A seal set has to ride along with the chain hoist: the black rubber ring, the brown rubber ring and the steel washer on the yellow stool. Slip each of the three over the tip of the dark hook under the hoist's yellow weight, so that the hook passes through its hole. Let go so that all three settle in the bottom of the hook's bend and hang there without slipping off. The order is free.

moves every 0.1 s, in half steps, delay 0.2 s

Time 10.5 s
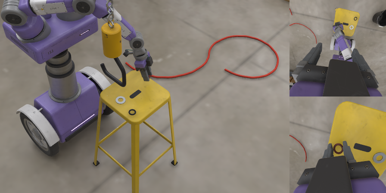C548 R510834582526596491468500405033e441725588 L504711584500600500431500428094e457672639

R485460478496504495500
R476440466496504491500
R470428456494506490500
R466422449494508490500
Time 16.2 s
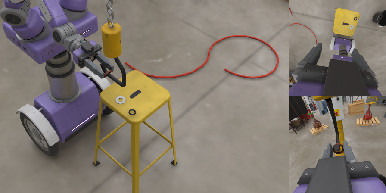C548 R473725479572511431431500428036e394674566 L504711584500600500431500428094e457672639

R516502484
R516500484
R517500486
R513500489
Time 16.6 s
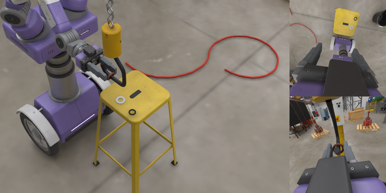C548 R476725476572507431431500428036e398677564 L504711584500600500431500428094e457672639

R508500493
hold
hold
hold
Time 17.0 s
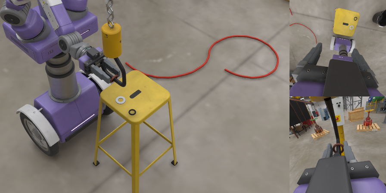C548 R479725474572507431431500428036e399678563 L504711584500600500431500428094e457672639

R500500500500500500520
hold
hold
hold
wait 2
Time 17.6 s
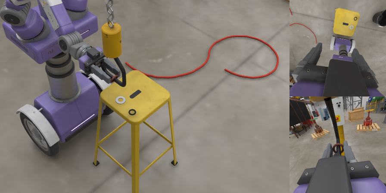C548 R479725474572507431431500428050e399678563 L504711584500600500431500428094e457672639

hold
hold
hold
hold
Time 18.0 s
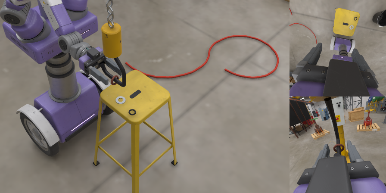C548 R479725474572507431431500428056e399678563 L504711584500600500431500428094e457672639

hold
R487500511
R474500522e484484516
R458500538
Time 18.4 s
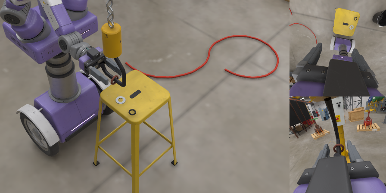C548 R478725475572507431431500428056e398677564 L504711584500600500431500428094e457672639

R447500551502500501500
R437506559509500509500
R435520564515500518500
R446542568522500522500
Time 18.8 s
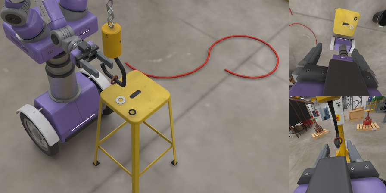C548 R466726486572511431431500428056e387670569 L504711584500600500431500428094e458672639

R466566566523500524500
R496584553524500527500
R522596542524500527500
R534600537525500525500
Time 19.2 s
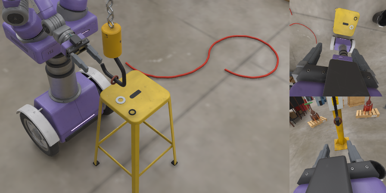C548 R459739499568535435431500428056e380666574 L504711584500600500431500428094e458672639

R536598534525500525500
R534598533525502525500
R535598536525500525500
R535596536525500525500
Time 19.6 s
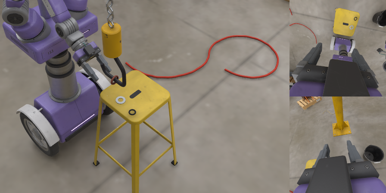C548 R467761507558558444431500428056e396672576 L504711584500600500431500428094e457672639

R533594535525500525500
R535594536524500527500
R533596535524500527500
R533596535523500524500
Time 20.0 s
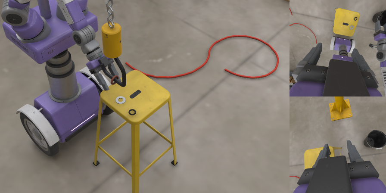C548 R476785516542580458430500428056e411681575 L504711584500600500431500428094e457672639

R532594534524500523500
R529594534525500525500
R530594533525500525500
R530594533523500524500
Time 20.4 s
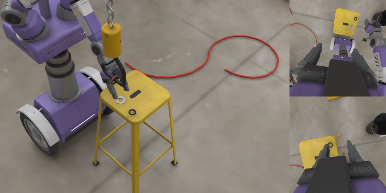C548 R483807524525593475430500428056e424696571 L504711584500600500431500428094e457672639

R528594532523500524500
R526590531524500523500
R524584527521498521500
R520566522516498516500
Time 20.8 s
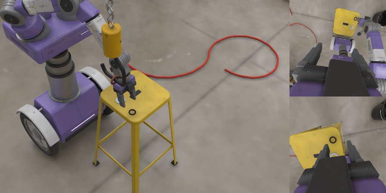C548 R488825530509599490430500429056e434719567 L504711584500600500431500428094e457672639

R514546517512500511500
R507522508506500506500
R502508501
hold
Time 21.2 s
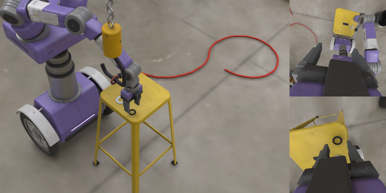C548 R491836533500600500430500428056e437736564 L504711584500600500431500428094e457672639

hold
R500510500
R500522500
R500530500
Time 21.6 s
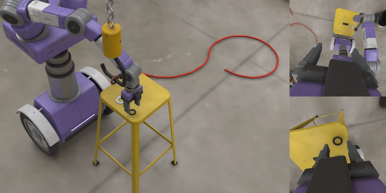C548 R491837533500600500431500428056e437737564 L504711584500600500431500428094e457672639

R501530498
R501526498
R500518500
R500510500
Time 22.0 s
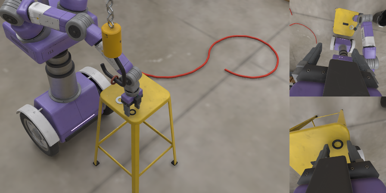C548 R491843533500600500431500428056e437743564 L504711584500600500431500428094e457672639

R500506500
hold
hold
R500502500500500500477
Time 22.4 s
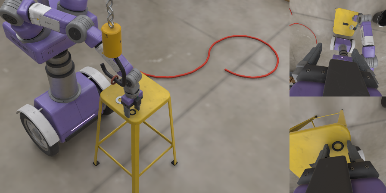C548 R491845533500600500431500428056e437744563 L504711584500600500431500428094e457672639

hold
hold
hold
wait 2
R500498500500500500497
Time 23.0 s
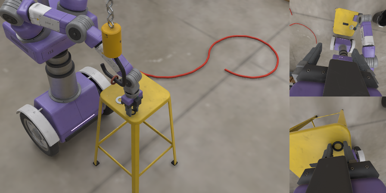C548 R491845533500600500431500428033e437744563 L504711584500600500431500428094e457672639

R500486500
R501470498
R501456498
R500452500
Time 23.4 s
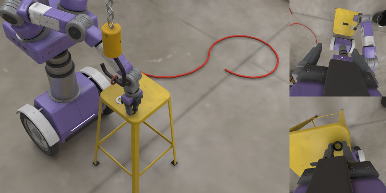C548 R491840533500600500431500428031e437741563 L504711584500600500431500428094e457672639

R499468502
hold
R500500500
hold
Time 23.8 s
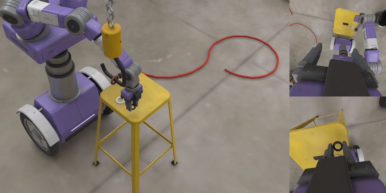C548 R491835533500600500431500428031e437734564 L504711584500600500431500428094e457672639

hold
R496478495497500498500
R488454489494500494500
R480428482491500491500
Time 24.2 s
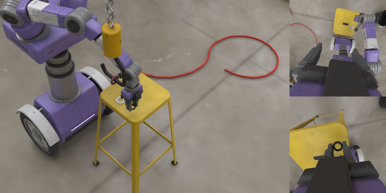C548 R491833533501600499431500428031e436732564 L504711584500600500431500428094e457672639

R473412478490500490500
R471404475489500487500
R467404473487500486500
R465404469486500488500
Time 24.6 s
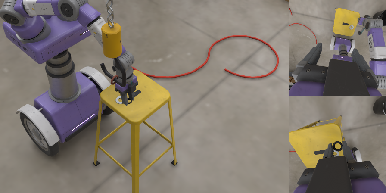C548 R486815528510599491431500428031e430710566 L504711584500600500431500428094e457672639

R465404472488500489500
R466404470488500489500
R465404469489500487500
R465404469487500486500
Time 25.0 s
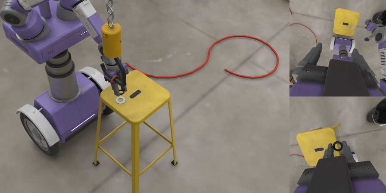C548 R478793522520596481431500428031e418691568 L504711584500600500431500428094e457672639

R466404470486500488500
R465404472488500489500
R465404469488500489500
R465404469486500488500
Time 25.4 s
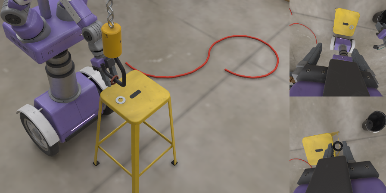C548 R469769514531591471431500428031e403677571 L504711584500600500431500428094e457672639

R466404470487500486500
R466404470489500487500
R467404468488500489500
R474404465486500488500
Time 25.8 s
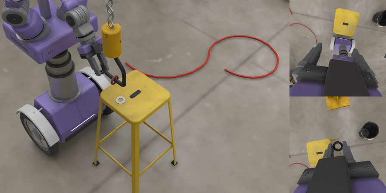C548 R462750508539585464431500428031e387669573 L504711584500600500431500428094e457672639

R482402463487500486500
R491402458487500486500
R502406455486500488500
R516412451488500489500
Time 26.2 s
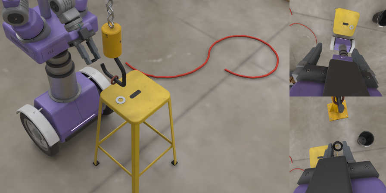C548 R458725499548575455431500427031e374665573 L504711584500600500431500428094e457672639

R526420453489500487500
R529440461490500490500
R524462472492500493500
R515482485
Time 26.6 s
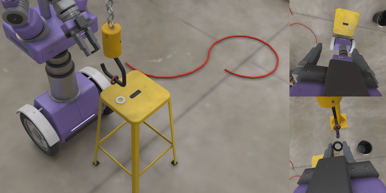C548 R463710489553567449431500427031e376666571 L504711584500600500431500428094e457672639

hold
hold
hold
R505514496
R510528490
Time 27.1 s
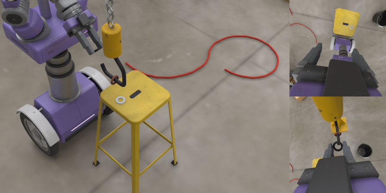C548 R464708488554566448431500427031e378667570 L504711584500600500431500428094e457672639

R514536487
R514538487
R510536490
R509530491
